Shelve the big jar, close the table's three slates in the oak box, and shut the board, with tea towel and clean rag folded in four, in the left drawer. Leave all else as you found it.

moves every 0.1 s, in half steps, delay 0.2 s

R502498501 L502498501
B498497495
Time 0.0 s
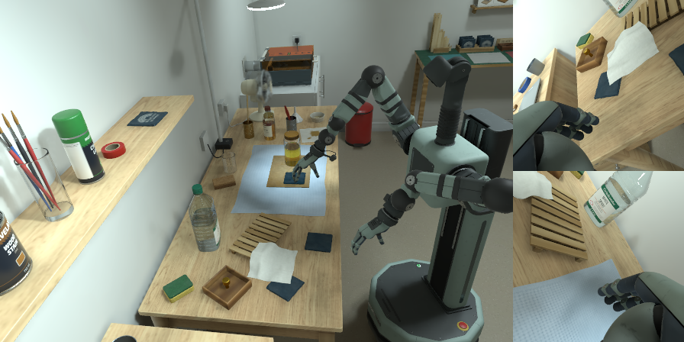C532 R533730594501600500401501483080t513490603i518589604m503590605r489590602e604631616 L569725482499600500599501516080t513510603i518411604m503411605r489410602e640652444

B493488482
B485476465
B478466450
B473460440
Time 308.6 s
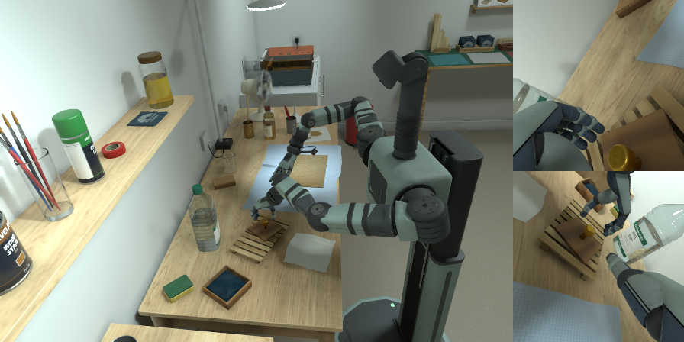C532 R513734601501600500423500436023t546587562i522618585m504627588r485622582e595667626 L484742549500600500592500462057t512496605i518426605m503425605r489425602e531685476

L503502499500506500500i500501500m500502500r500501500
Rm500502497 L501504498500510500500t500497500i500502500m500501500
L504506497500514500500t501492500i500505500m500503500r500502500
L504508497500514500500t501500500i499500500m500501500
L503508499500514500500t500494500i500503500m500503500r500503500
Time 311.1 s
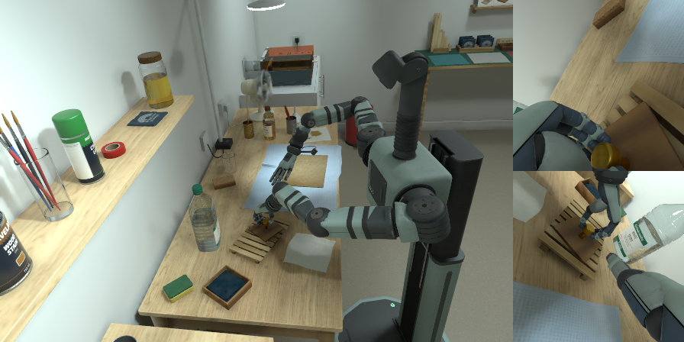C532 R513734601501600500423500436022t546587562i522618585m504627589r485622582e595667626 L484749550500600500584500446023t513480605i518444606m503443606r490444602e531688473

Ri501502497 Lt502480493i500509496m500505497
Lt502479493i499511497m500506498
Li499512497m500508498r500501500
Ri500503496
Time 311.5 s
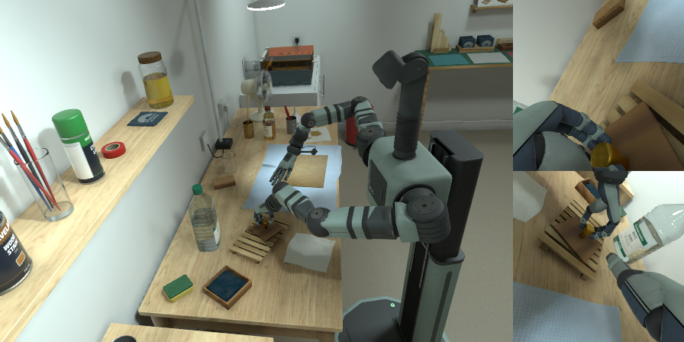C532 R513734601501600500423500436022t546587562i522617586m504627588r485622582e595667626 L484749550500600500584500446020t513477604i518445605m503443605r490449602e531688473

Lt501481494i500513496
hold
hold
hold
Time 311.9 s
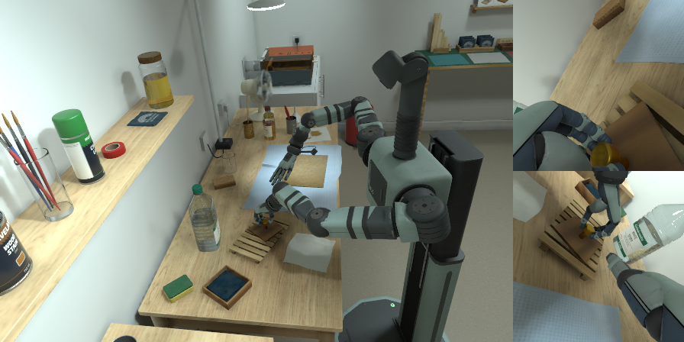C532 R513734601501600500423500436022t546587562i522618585m504627588r485622582e595667626 L484749550500600500584500446020t513477604i518446605m503444605r490450602e531688473

hold
L501498498t501483495i499508497m501507497
Lt501487496i499507498m501506498
hold
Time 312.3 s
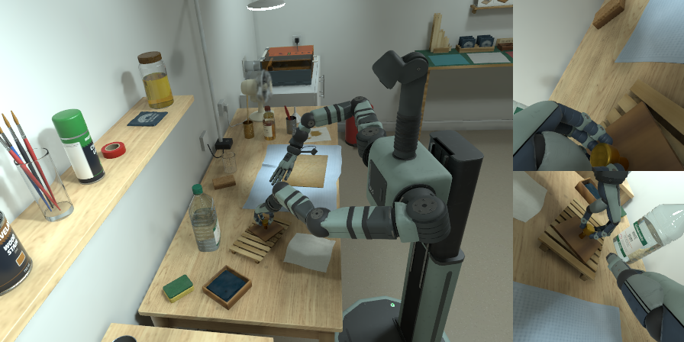C532 R513734601501600500423500436022t546587562i522618585m504627588r485622582e595667626 L484749550500600500584500446019t513477604i519447605m503444606r490450602e531688473

hold
L504484497
L500468496
L494462484
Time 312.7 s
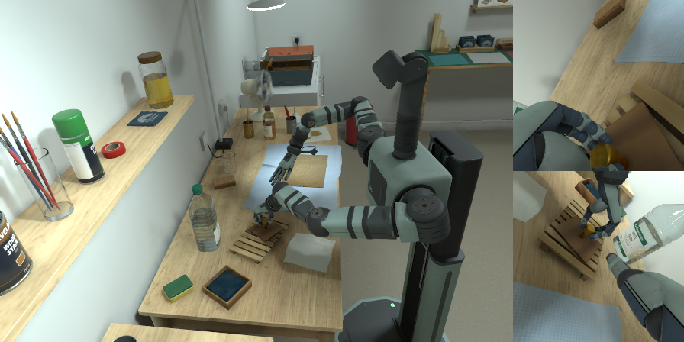C532 R513734601501600500423500436022t546587562i522618585m504627588r485622582e595667626 L484748550500600500584500446020t513477604i519446605m503443606r490450602e531687473

L489466468500498500500t502486496
L480478450t502483495i498509497m501507497
Ri500499500 L471490440501496498500t502481494i498511496m501508497e489502459
Ri500502497 L467496435501494498500e490506455
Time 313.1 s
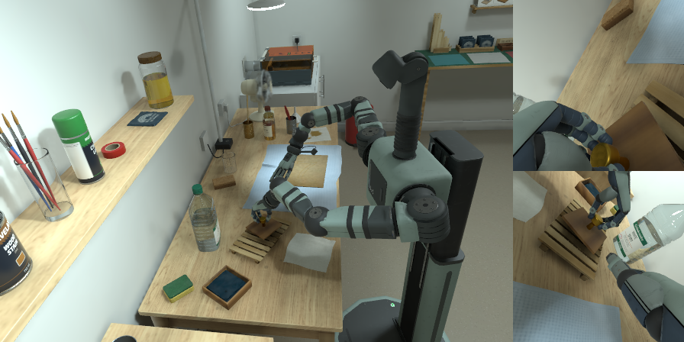C532 R513734601501600500423500436023t546587562i522618584m504627588r485622582e595667626 L481741544500600500585500447020t513477604i518446605m503443606r490450602e528684467

L469498434500496500500
L471496435500496500500
L469496436500496500500
L469496436500496500500
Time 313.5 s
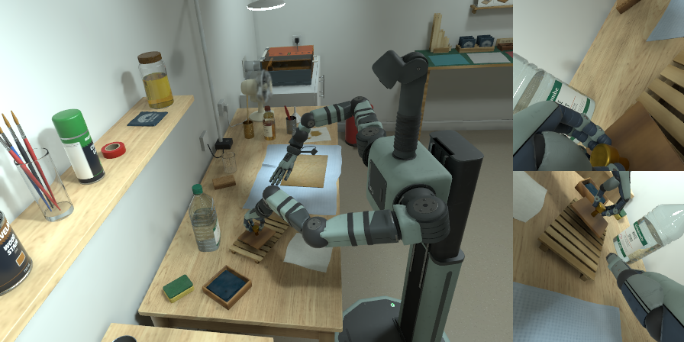C532 R513734601501600500423500436022t546587562i522618585m504627588r485622582e595667626 L473741530500600500587500450019t513477604i517446605m503444605r490450602e526685457

L469496434499496502500
Rm500502497 L469496434499496502500e499504466
L469498436500496500500e499502469
L469498436500496500500e499496469
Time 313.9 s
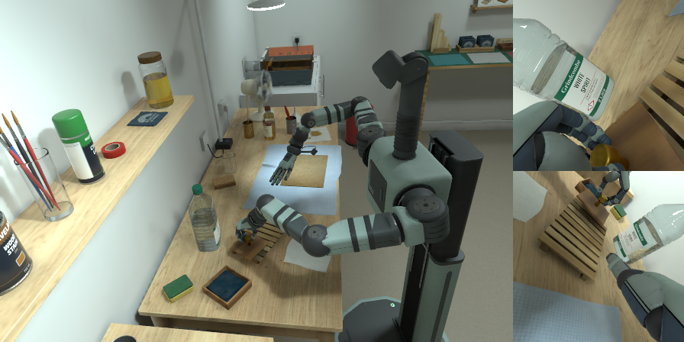C532 R513734601501600500423500436023t546587562i522618585m504627588r485622582e595667626 L466740516500600500588500453019t513477604i517446605m503444605r490450602e525684447

L469494436500496500500e500494471
Rm500502497 L469498434500494500500
L469498434
L469498434500496500500
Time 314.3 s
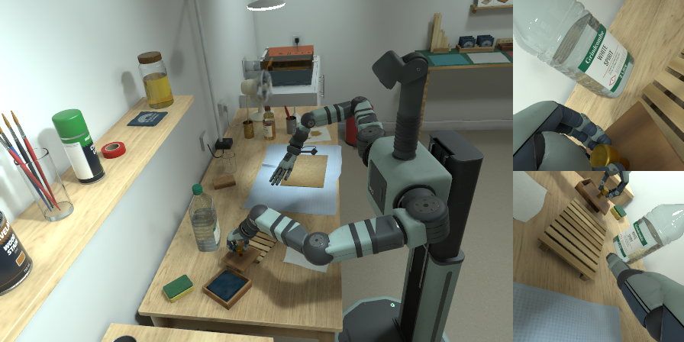C532 R513734601501600500423500436022t546587562i522618585m504627588r485622582e595667626 L458740503500600500590500456019t513477604i517446605m503444605r490450602e525684440

L469500436500496500500
Ri500499500 L469506439
Ri500502497 L471512440
L480512450
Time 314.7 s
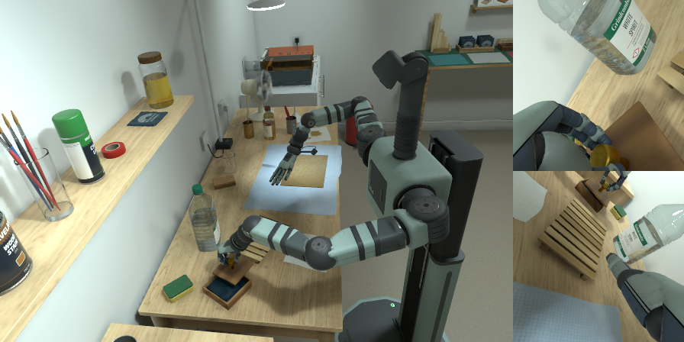C532 R513734601501600500423500436022t546587562i522618585m504627589r485622582e595667626 L451741489500600500591500458019t513477604i517446605m503444605r490450602e525682435

Ri501504495 L486508464
L493504481
hold
L503498499
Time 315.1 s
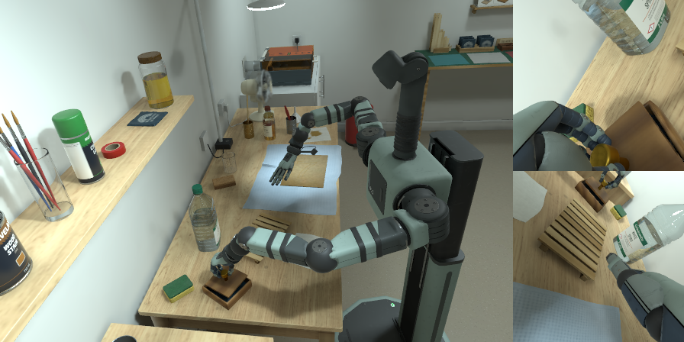C532 R513734601501600500423500436022t546587562i522618585m504627589r485622582e595667626 L447744481500600500591500458019t513477604i517446605m503444605r490450602e525682434

Ri500499500
Ri500502497
L504498497
L504500497499502502500
L505502498498504504500
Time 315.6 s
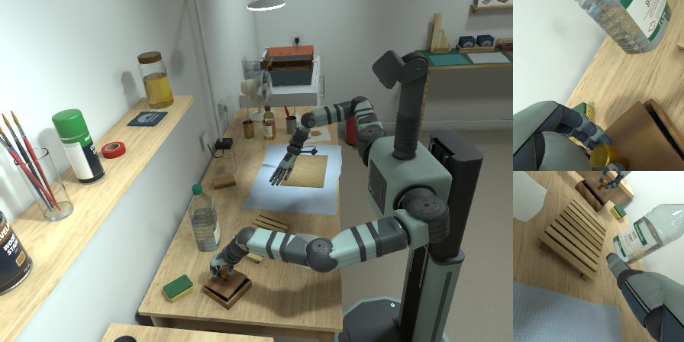C532 R513734601501600500423500436022t546587562i522617585m504627589r485622582e595667626 L447744481500600500591500458019t513477604i517446605m503444605r490450602e525682434

L504502500498506504500
L504500500498508504500
L504502500498506504500
L505502498499504502500
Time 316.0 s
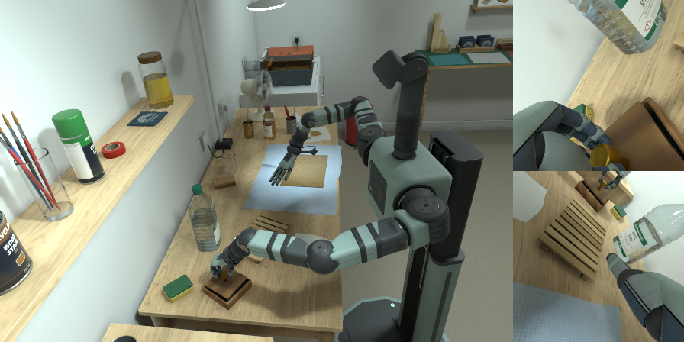C532 R513734601501600500423500436022t546587562i522618585m504627589r485622582e595667626 L447744481498600498589501454019t513477604i517446605m503444605r490450602e526682433

L504504497499504502500
L503504499t500481494i500510497m500508497
L503506499
L503504499
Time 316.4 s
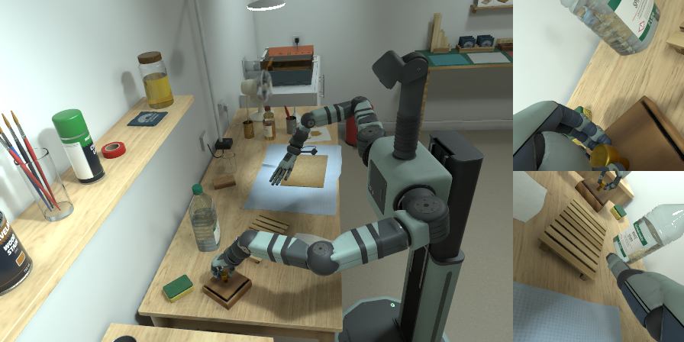C532 R513734601501600500423500436022t546587562i522618585m504627589r485622582e595667626 L447746481496600498587502451019t513477604i517446605m503444605r490450602e526683432

L504504497
Ri500499500 L504506497
Ri500502497 L504506497e498510508
L503506499e501510507
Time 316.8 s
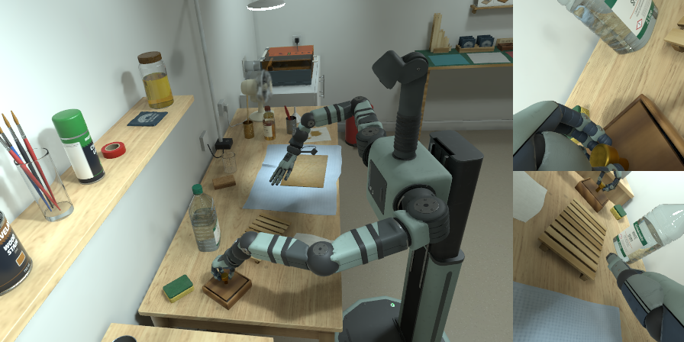C532 R513734601501600500423500436022t546587562i522618585m504627588r485622582e595667626 L447747481496600498587502451019t512477604i518447605m503443605r490450602e526684432

L503506499e501510507
L503498499e500498504
hold
hold
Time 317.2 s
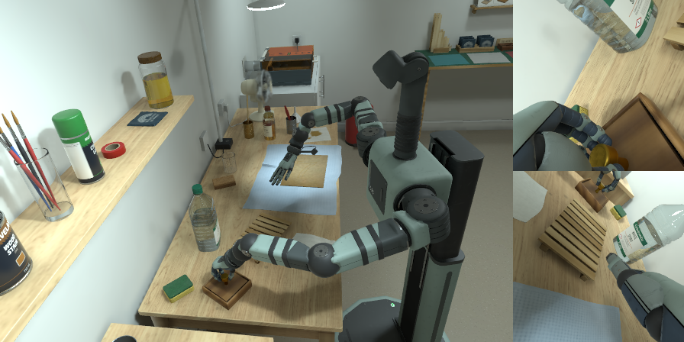C532 R513734601500600500423500436022t546587562i522618585m504627588r485622582e595667626 L447748481496600498587502452019t512477604i518447605m503443605r490450602e526685433

L504498497
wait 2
Lt501487496i500507498m501506497
Lt500496499i500502499m500502499
Lt500501500i500499500m500499500
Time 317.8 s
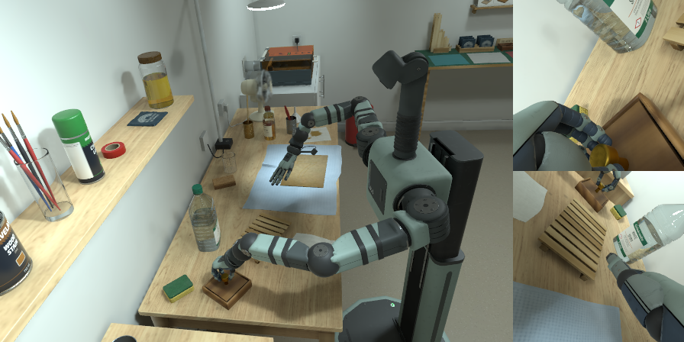C532 R513734601501600500423500436022t546587562i522618585m504627588r485622582e595667626 L447748481496600498587502451019t512477604i518447605m503443605r490450602e526685432

Lr500499500
Lt500501500i500499500m500499500r500498500
Li500499500m500499500
Lt500503500i500496500m500497500r500496500
Ri500499500 Lt500507500i500492500m500494500r500491500
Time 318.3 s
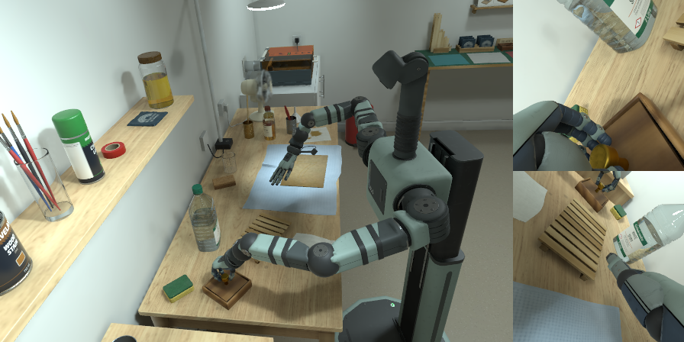C532 R513734601501600500423500436023t546587562i522618585m504627588r485622582e595667626 L447748481496600498587502451023t512479604i518445605m503441605r490448602e526685432

Ri500502497 Lt500510500i500489500m500491500r500488500
Lt501511500i500488500m501489500r500485500
Rm500502497 Li500491500m501493500r500488500
Lr500492500
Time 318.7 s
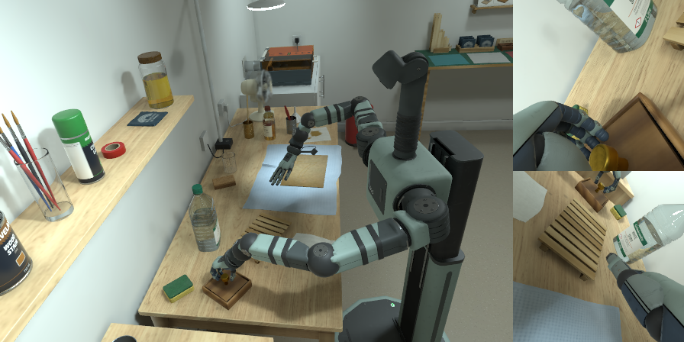C532 R513734601501600500423500436022t546587562i522617585m504627588r485622582e595667626 L447748481496600498587502451042t512488604i518434605m503433606r490436602e526685432

Lt500502500
hold
Rm500502497
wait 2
L503496499
L503490499t500501500i500499500m500499500r500499500
L503474499
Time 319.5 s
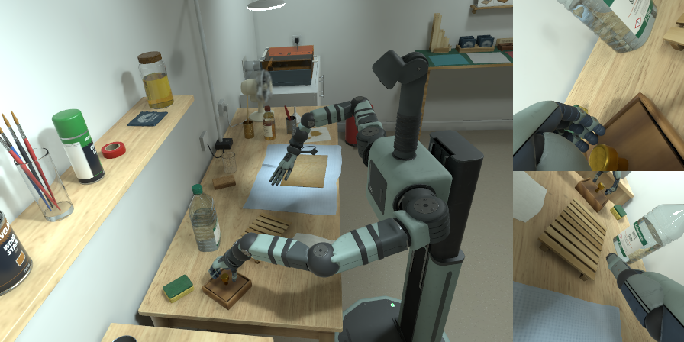C532 R513734601501600500423500436022t546587562i522618585m504627589r485622582e595667626 L447748481496600498587502451051t513493604i518429605m504429605r490429602e526685432

L506460496m500498500
L516450494500506500500t500501500i500498500m500498500r500498500
Ri500499500 L531450491501514498500t500501500
Ri501502497 L552468485501526498500t500502500m500498500
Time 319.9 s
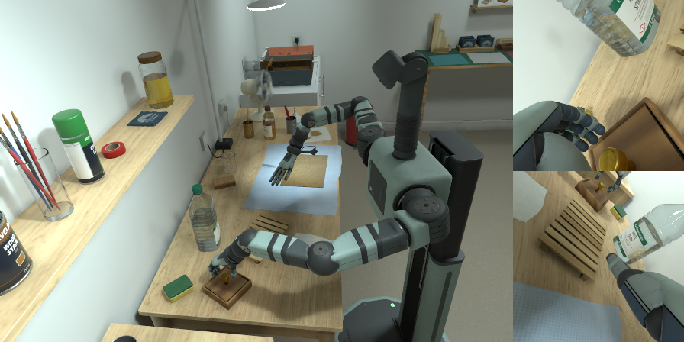C532 R513734601501600500423500436022t546587562i522618585m504627589r485622582e595667626 L448742481496600498587502451052t513493604i518428605m504428605r489428602e526681430

L567488481501532498500r500499500e520504441
L572498479499536497500i500499500r500499500e522508444
L571498481499536497500t500501500e525506448
L573496482502536496500t500501500i500498500m500499500r500499500e523504453
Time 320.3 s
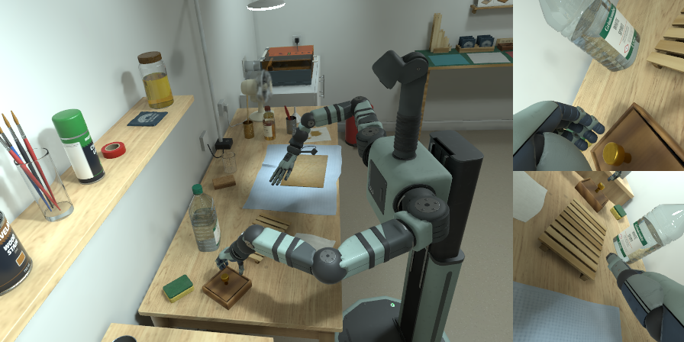C532 R513734601501600500423500436022t546587562i522617585m504627589r485622582e595667626 L459736478497600498576501435056t513495604i518427605m504426605r489426602e530680417

L573498482502536496500r500499500e526504455
L572496479501536498500t500502500m500499500r500498500
L572496479501536498500m500499500
L571496481502536496500i500499500m500499500
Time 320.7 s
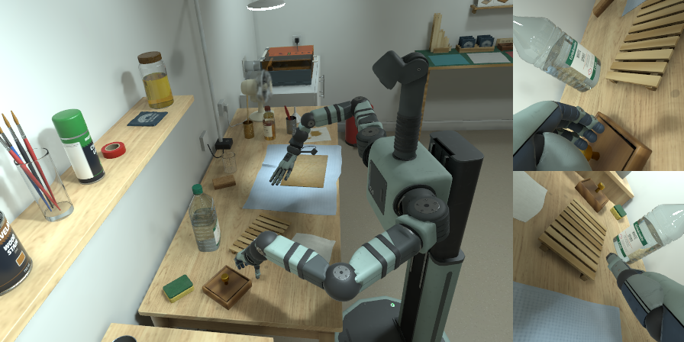C532 R513734601501600500423500436022t546587562i522618585m504627589r485622582e595667626 L474736474498600499555500417058t513496604i518425605m504425605r489425602e536681406

L569498482502534496500t500501500m500499500
L556498485499528497500m500499500
L539498488499520497500e510502489
L520498494501510498500
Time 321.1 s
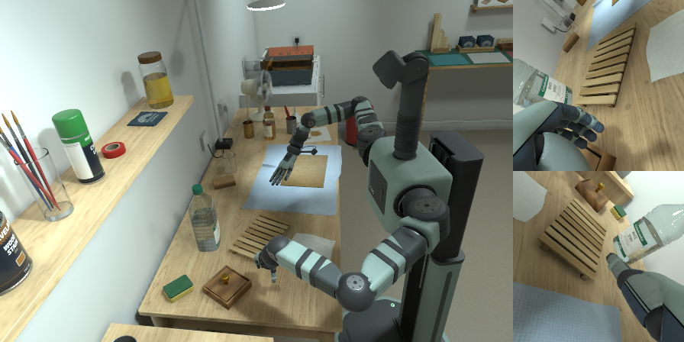C532 R513734601501600500423500436022t546587562i523618585m504627589r485622582e595667626 L489735470500600500532500405060t513497604i518424605m504424605r489424602e541679399

hold
Ri500499500
Ri500502497
hold
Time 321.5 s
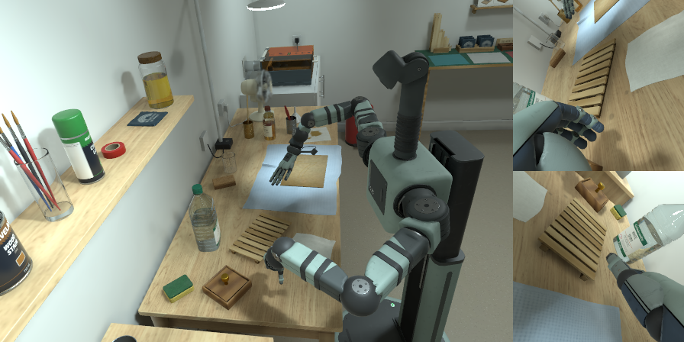C532 R513734601501600500423500436022t546587562i522617586m504627589r485622582e595667626 L493735469501600500525500403060t512497604i518424605m504424605r489424602e542680398

Ri500504495
B497501498
B489504494
B479508489
Ri500499500 B468513483
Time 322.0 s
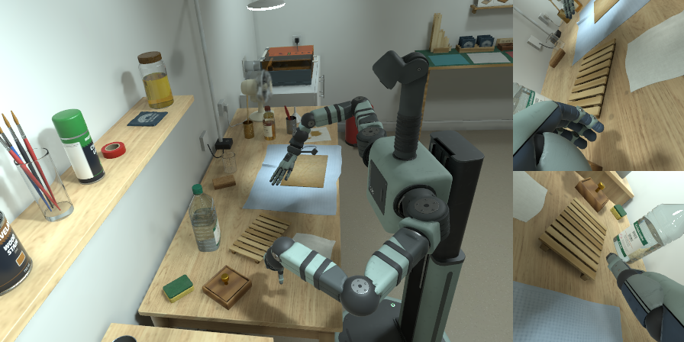C532 R515734602501600500422501437022t546587562i522618585m504627588r485622582e598667625 L493736470501600500525499403060t512497604i518424605m504424605r489424602e543680398

Ri500502497 B458517478
B451520474
B446522471
B442523468
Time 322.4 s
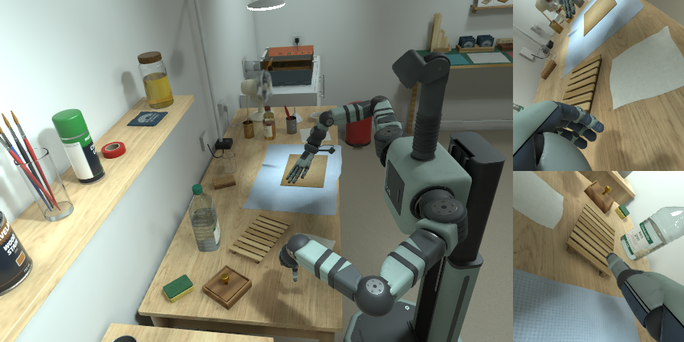C532 R540734602500600500418500442022t546587562i522617586m504627588r485622582e624667620 L510735471500600500519500402060t512497604i518424605m504424605r489424602e554680396

B440524467
B440525467
B441524468
B445522470
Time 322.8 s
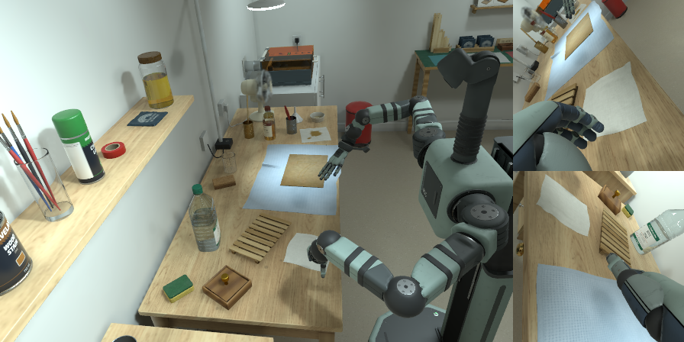C532 R577734599500600500413500450022t546587562i522618585m504627588r485622582e662667610 L534735473500600499509499400060t512497604i518424605m504424605r489424602e571680394

B451520473
B458517477
B467513482
B477509487
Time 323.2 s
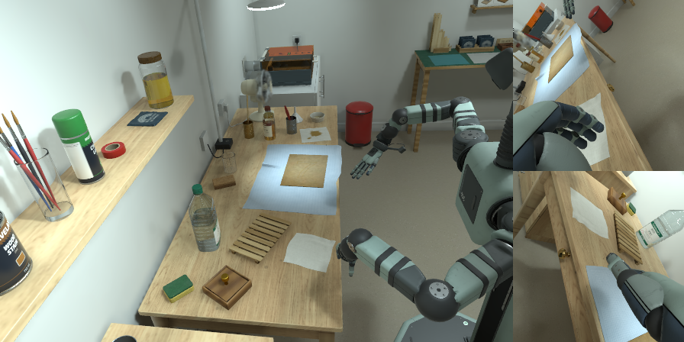C532 R608734594500600500409500458023t546587562i522618585m504627588r485622582e693667598 L555735471500600500500500400060t512497604i518424605m504424605r489424602e584680391

B487505493
hold
Rm500502497
Ri500499500
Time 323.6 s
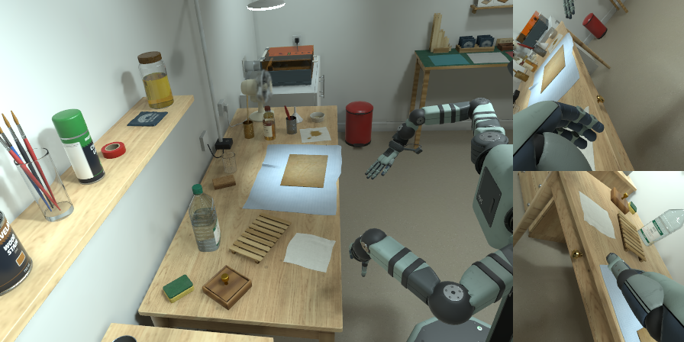C532 R617734592500600500408500460023t546587562i522618585m504627588r485622582e702667593 L561735471500600500498500400060t512497604i518424605m504424605r489424602e588680389

Ri501502497
hold
hold
Ri500503496
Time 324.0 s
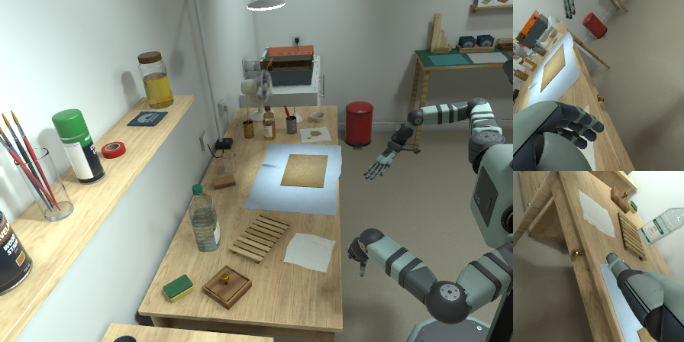C532 R617734592501600500408500460022t546587562i522617585m504627588r485622582e702667593 L560735471500600500498500400060t512497604i518424605m504424605r489424602e588680389

hold
hold
hold
Rt502499501i500502498m500501499
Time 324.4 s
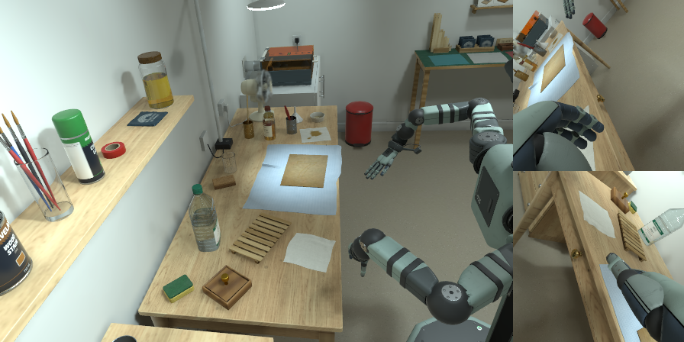C532 R617734592501600500408500460022t546587562i522618585m504627588r485622582e702667593 L560735471500600500498500400060t512497604i518424605m504424605r489424602e588680389

Rt515486508i499496504m500496503r500499501
Rt519462524i497484513m500484511r501492507
Rt504438536i496475518m499471515r503484513
Rt469422536m499470513r503478515
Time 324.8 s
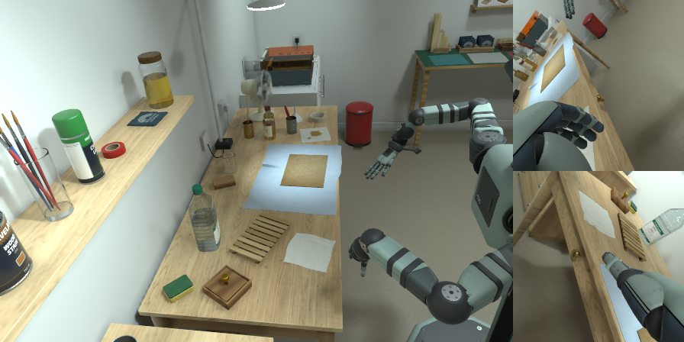C532 R617734592500600500408500460029t558576570i521614589m504622593r485620584e702667593 L561735471500600500498500400060t512497604i518424605m504424605r489424602e588680389

Rt453436523i498484509r503482511
Rt458461508m500488502r502485507
Rt476479498r501489504
Rt489490497
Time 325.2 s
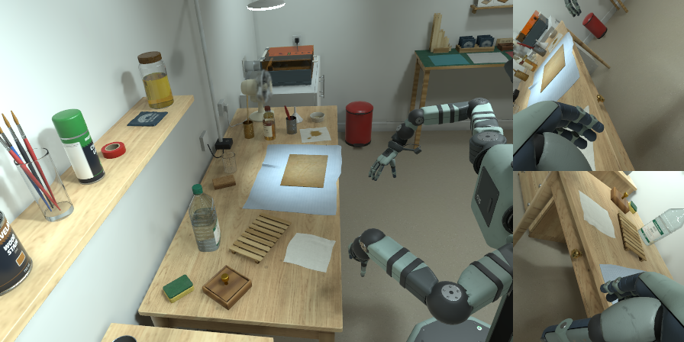C532 R617734592501600500408500460079t524500606i518590604m503592605r489597600e702667593 L561735471500600500498500400060t512497604i518424605m504424605r489424602e588680389

R500498496500504500500r500497501
R498502495499510502500
R495504493499518502500
R492506489498528504500
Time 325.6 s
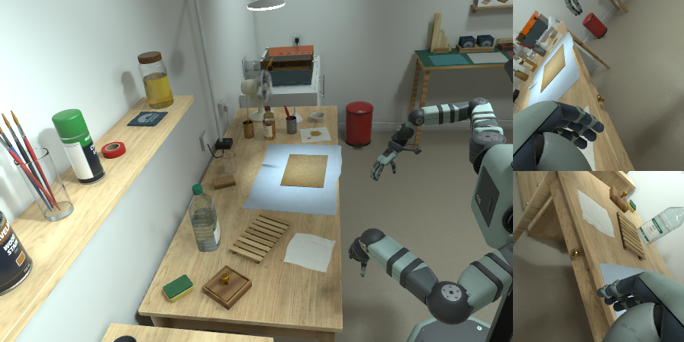C532 R616734592500600499407500463080t513490603i518587605m503589605r489590602e703667593 L561735471500600500498500400060t512497604i518424605m504424605r489424602e588680389

R490510489498534504500
R490510489498536504500
R490510489496536503500
R490510489496536503500
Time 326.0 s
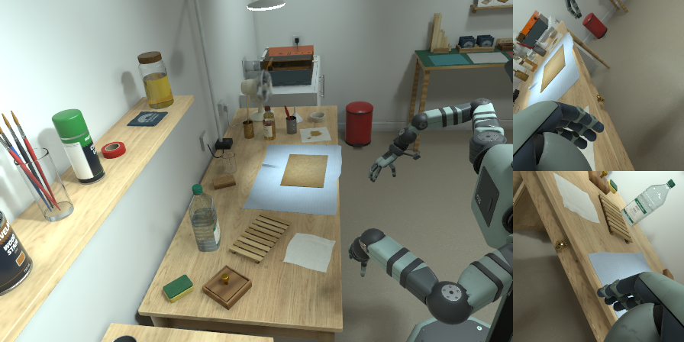C532 R614736590498600498401497486080t513490603i518587605m503589605r489590602e705667593 L561735471500600500498500400060t512497604i518424605m504424605r489424602e588680389

R490510489498536504500
R490510489498536504500
R491510487498534504500
R491510487498534504500
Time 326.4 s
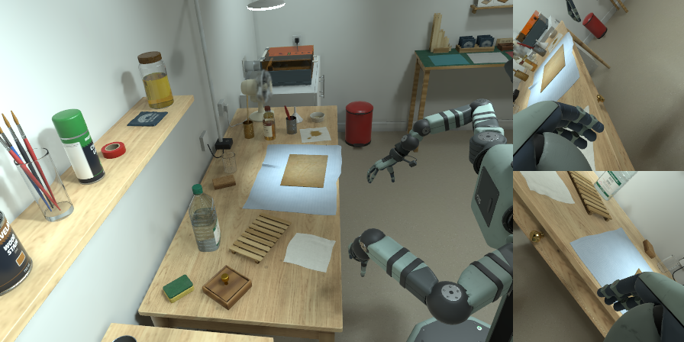C532 R611739588495600497401495514080t513490603i518588605m503589605r489590602e704668593 L561735471500600500498500400060t512497604i518424605m504424605r489424602e588680389

R490512489498536504500
R490510489498536504500
R489510486497534501500
R488512488497534501500
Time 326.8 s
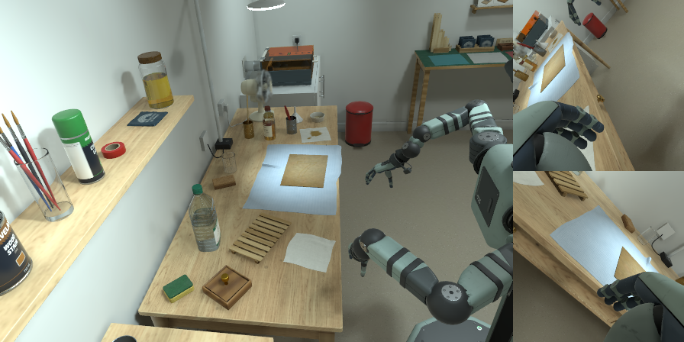C532 R609742586491600497409493540080t513490603i518588605m503589605r489590602e699669594 L561735471500600500498500400060t512497604i518424605m504424605r489424602e588680389

R490512489498536504500
R492510489498536504500
R491510487497536501500
R489510486496536503500
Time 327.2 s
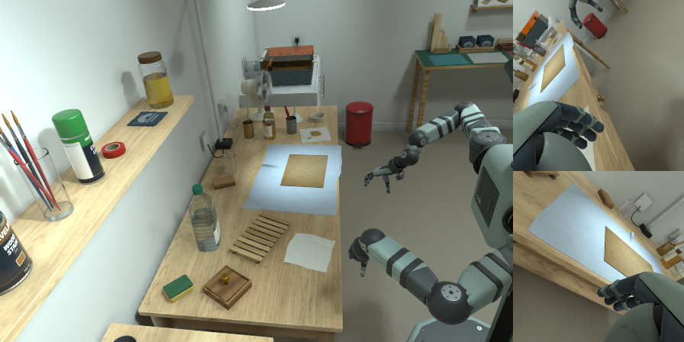C532 R606744584489599498422493563080t513490603i518588605m503589605r489590602e689671597 L561735471500600500498500400060t512497604i518424605m504424605r489424602e588680389

R488510488498536504500
R490510489498536504500
R490510489496534503500
R490508489497530501500e396488481
